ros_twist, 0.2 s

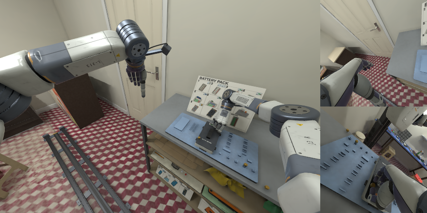R 505 -495 40, 0 0 -100, -65 76 0, 8, tips 17 31 106, 18 63 107, 7 43 74, -10 40 66, -22 39 59. L 589 -40 341, 0 0 -100, -100 0 0, 96, tips 15 12 123, 21 -106 124, 4 -106 125, -13 -107 122, -28 -104 102. Base. Camera 135 -20 560, 79 -18 -58, -23 -97 0

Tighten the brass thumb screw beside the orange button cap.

right_twist: {linear: {x: 0.000, y: 0.000, z: 0.000}, angular: {x: 0.00, y: 0.00, z: 0.00}}
right_gripper: {position: 0.003}
right_thumb: {thumb_x: 0.000, thumb_y: 0.027, thumb_z: -0.002}
right_index: {index_x: 0.000, index_y: -0.020, index_z: 0.000}
right_middle: {middle_x: 0.000, middle_y: 0.000, middle_z: 0.000}
right_ring: {ring_x: 0.000, ring_y: 0.000, ring_z: 0.000}
right_little: {little_x: 0.000, little_y: 0.000, little_z: 0.000}
left_twist: {linear: {x: 0.000, y: 0.000, z: 0.000}, angular: {x: 0.00, y: 0.00, z: 0.00}}
left_gripper: {position: 0.096}
left_thumb: {thumb_x: 0.000, thumb_y: 0.000, thumb_z: 0.000}
left_index: {index_x: 0.000, index_y: 0.000, index_z: 0.000}
left_middle: {middle_x: 0.000, middle_y: 0.000, middle_z: 0.000}
left_ring: {ring_x: 0.000, ring_y: 0.000, ring_z: 0.000}
left_little: {little_x: 0.000, little_y: 0.000, little_z: 0.000}
cmd_vel: {linear: {x: 0.000, y: 0.000}, angular: {z: 0.00}}
